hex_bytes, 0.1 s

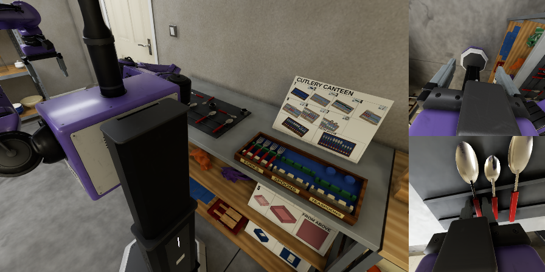R -167 602 1128, 0 100 -1, 75 -1 -66, 25. L -619 304 788, 0 100 0, 67 0 74, 94. Base. Camera 1486, 2 60 80, 100 -3 0

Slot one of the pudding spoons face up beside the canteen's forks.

7FA7F77F980E816800FFF800800800800800800000800800800
